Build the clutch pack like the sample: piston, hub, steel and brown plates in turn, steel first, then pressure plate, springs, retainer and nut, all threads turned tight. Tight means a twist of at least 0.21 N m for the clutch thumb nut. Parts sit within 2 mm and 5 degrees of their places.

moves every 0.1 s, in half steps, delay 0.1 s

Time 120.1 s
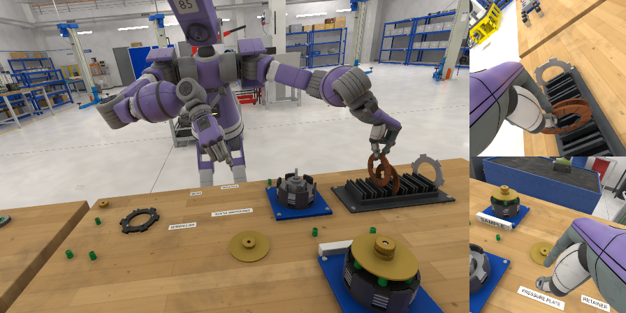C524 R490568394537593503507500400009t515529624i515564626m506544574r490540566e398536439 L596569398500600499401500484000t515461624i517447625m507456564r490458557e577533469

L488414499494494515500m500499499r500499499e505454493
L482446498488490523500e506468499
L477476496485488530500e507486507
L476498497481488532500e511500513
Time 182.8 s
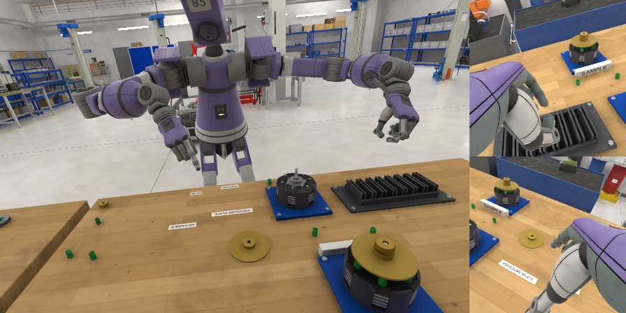C524 R473568398536593509526500403072t515488623i515606624m506543574r490540566e378529446 L609568406463593493483500598007t518469606i518437608m506457574r490460566e607526506

B518525534
R494498501500500500500 B513518524
B506509512
hold
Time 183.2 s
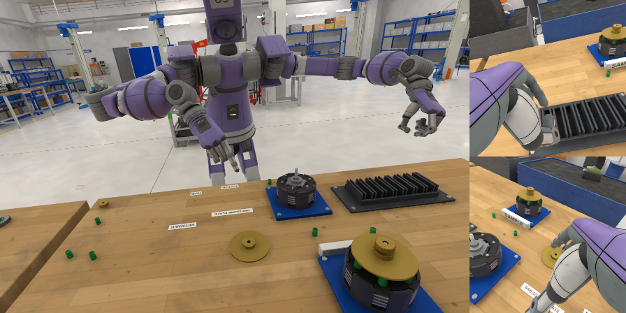C524 R491567394535593512533500406072t515488623i515606624m506543574r490540566e393528435 L627568412463593490475500597007t518469606i518437608m506457574r490460566e617526511

hold
hold
hold
hold
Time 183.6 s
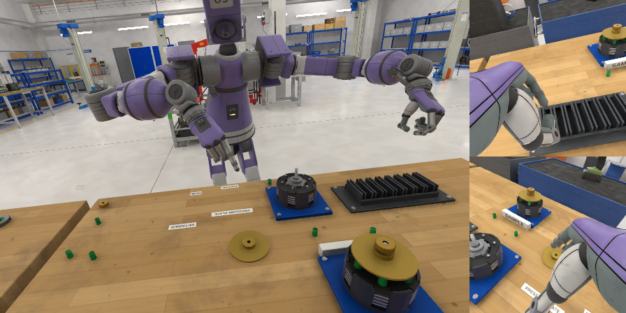C524 R490567394535593512533500405072t515488623i515606624m506543574r490540566e393528435 L625567412464593490475500597007t518469606i518437608m506457574r490460566e616526512

hold
hold
hold
hold
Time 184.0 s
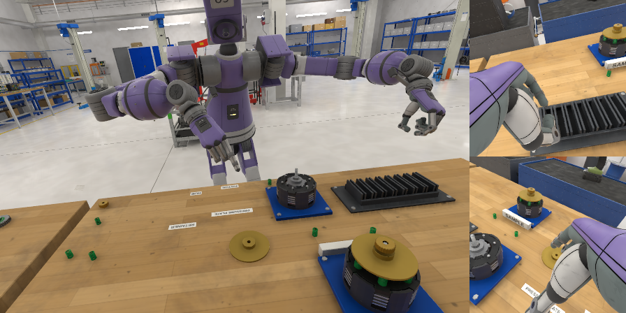C524 R490567394535593512533500405072t515488623i515606624m506543574r490540566e393528435 L625567412464593490475501597007t518469606i518437608m506457574r490460566e616526512

R509506507498492502500t500506501i500499500 L479500494500502500500
R516510516496484504500t500512502i500493502 L454500487500506500500
R525516524492478505500t500516501i500489501 L427500478500510500500
R529520529491472507500t500513500i500485501 L412500471500512500500
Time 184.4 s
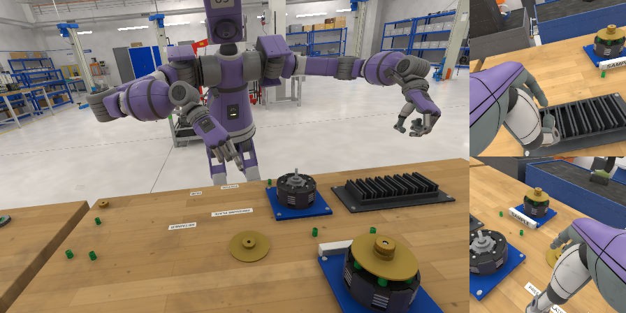C524 R493569397532594513541498409057t515499625i515599625m506543574r490540566e394529434 L617567410464593492479500598007t518469606i518437608m506457574r490460566e616527511

R534524533491468507500t500510500i500488500 L402500468500512500500
R536524534491468509500t500511500i500488500 L400500468500512500500
R536526536491466509500t500514500i500488500 L398500469500512500500
R536524536491466509500t500513500i500488500 L410498471500512500500
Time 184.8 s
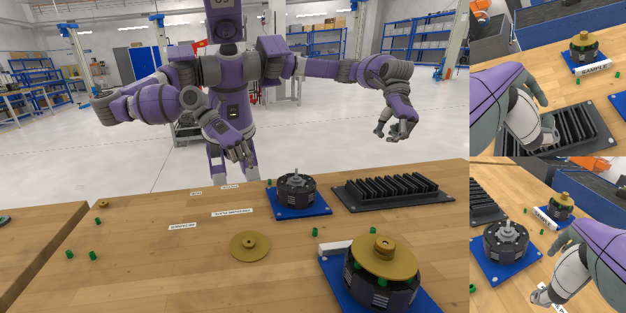C524 R500574404523596513561496421033t515514625i515582625m506543574r490540566e399532431 L597568404463593495487500599007t518469606i518437608m506457574r490460566e615530505

R536524536489466507500t500510500i500488500 L425500478500510502500
R536524536489466507500t500498500i500499500 L446500484500508502500e495504476
R536524536491466509500t500506498i500491498m500500499r500500499 L471500493
R538524536491466509500t500501500i500497500m500501500r500500501e538502478 L490498497
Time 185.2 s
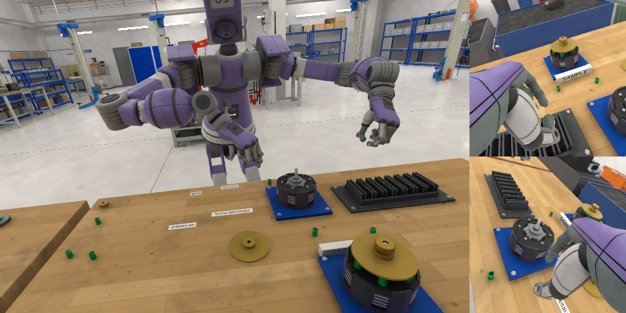C524 R507579411514598510579495439022t515521624i515573625m506543574r490540565e405535427 L585567401463593497493500600007t518469606i518437608m506457574r490460566e614532500

R538524536491466507500t500504500i500496500
R536524536491466507500t500502500i500498500r500500501
R536528536489466509500t501516496i502485496m500500498r500500498
R536530536489468509500t500502500i500498500m500499500r500500499
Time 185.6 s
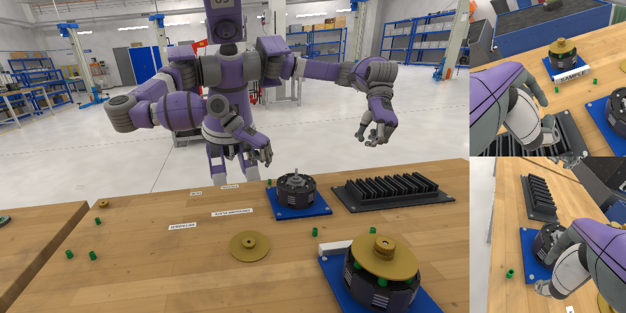C524 R514585418506600506591496460011t516528623i516565624m507544574r490540566e414536423 L585567401462593497493500600007t518469606i518437608m506457574r490460566e614532500

R534534535491468507500t501511498i501490498m500499498r500500498
R530538533493470507500t499493502i498508502m500500501r500500501
R523540524494480505500
R514538515496488502500i499508502
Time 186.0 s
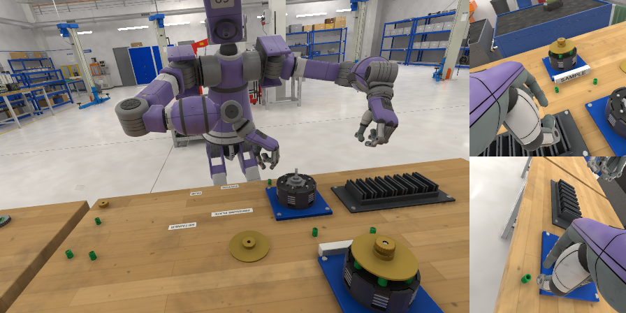C524 R520592424501600501598500479011t515529624i515566625m507544574r490540566e422539421 L585567401462593497493500600007t518469606i518437608m506457574r490460566e614532500

R507526505
hold
R500500500500500500500
hold
R498502500
R498510498
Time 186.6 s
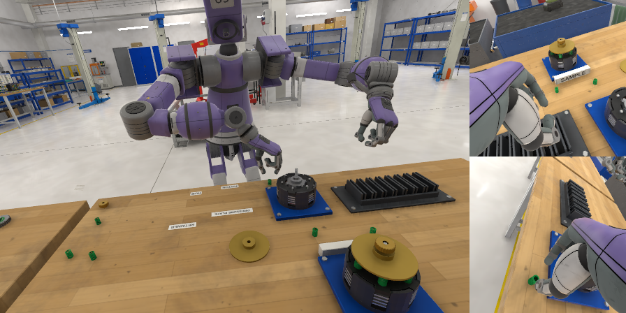C524 R521595425500600500598500481015t515526624i515568626m507544574r490540566e423541421 L585567401462593497493500600007t518469606i518437608m506457574r490460566e614532500

R498520500
R500528500
R500530500
R500530500
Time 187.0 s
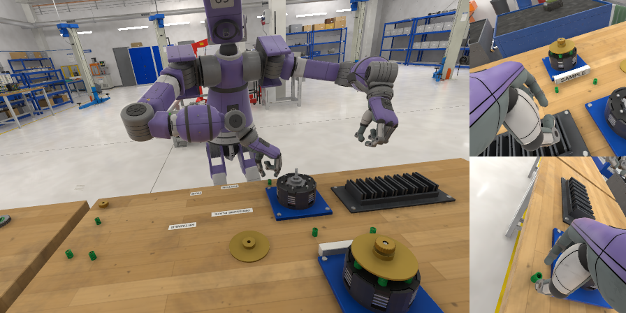C524 R521600425500600500598500481015t515526624i515568626m507544574r490540566e423544422 L585567401462593497493500600007t518469606i518437608m506457574r490460566e614532500

R498526500e502506502
R500518500
hold
R500500500
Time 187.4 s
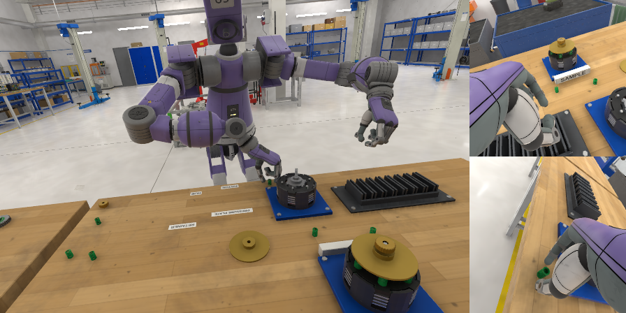C524 R521604425500600500598500481015t515526624i515568626m507544574r490540566e423545422 L585567401462593497493500600007t518469606i518437608m506457574r490460566e614532500

Rt500504500i500496500
Rt500506500i500494500
Ri500494500
Rt500505500i500493500
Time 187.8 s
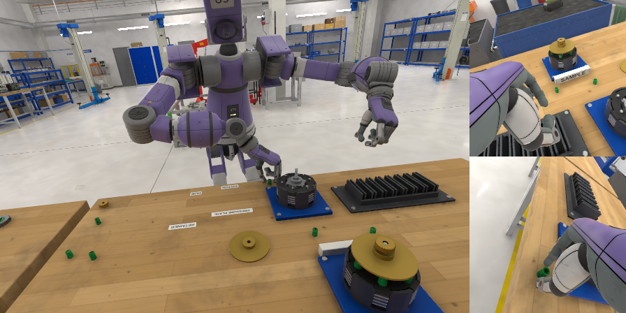C524 R521604425500600500598500481008t515531624i515563626m507544574r490540566e423544422 L585567401462593497493500600007t518469606i518437608m506457574r490460566e614532500

Rt500504500i501494500
Rt500504500i501493500
hold
Rt501504499i501494498
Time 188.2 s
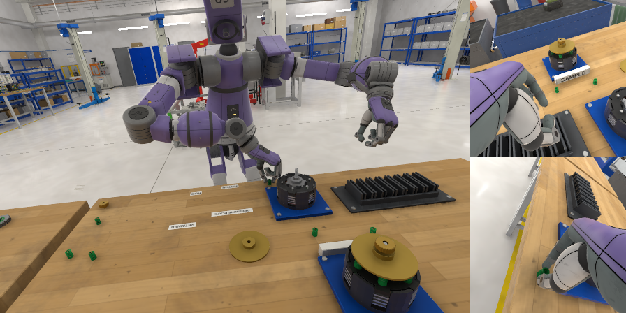C524 R521604425500600500598500481003t515533625i516558627m507544574r490540566e423544422 L585567401462593497493500600007t518469606i518437608m506457574r490460566e614532500

Rt501509497i501491496m500500497r500500497
hold
Rt501511497i502490497m500500497r500500497
Rm500500497r500500497
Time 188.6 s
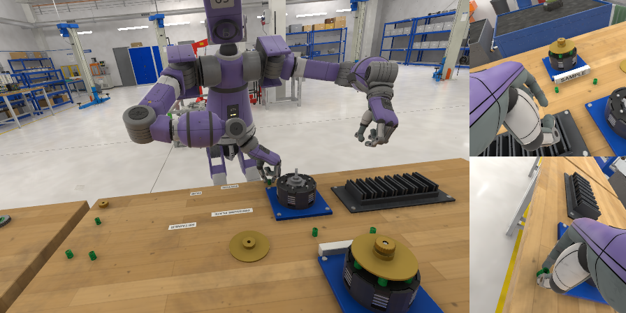C524 R521604425500600500598500481002t515534624i516557626m507544571r490540563e423544422 L585567401462593497493500600007t518469606i518437608m506457574r490460566e614532500

Rm500500497
Rm500500497r500500497
hold
R500496500m500500497r500501497
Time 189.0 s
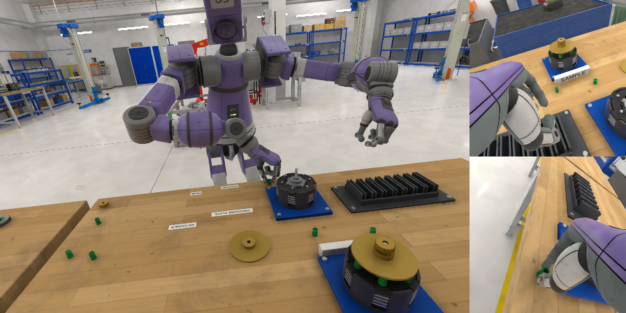C524 R521604425500600500598500481001t515534625i517557626m507544568r490540560e423544422 L585567401462593497493500600007t518469606i518437608m506457574r490460566e614532500

R500476500
R502452496
R508426481500504500500m500500497r500501498
R512414465500508500500
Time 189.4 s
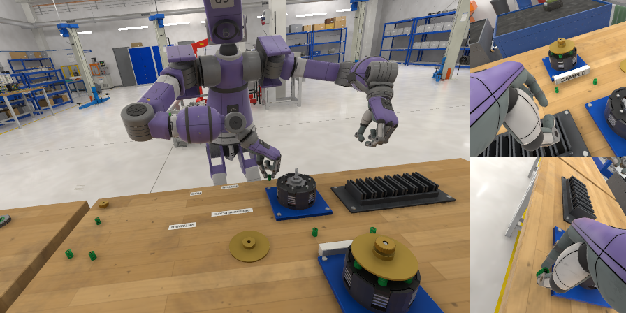C524 R521596424500600500598500480001t515534625i517557626m507544565r490541557e423540421 L585567401462593497493500600007t518469606i518437608m506457574r490460566e614532500

R520414444500512500500
R526426427500514502500
R531438414500516502500e534456482
R532446406500520500500e537462484
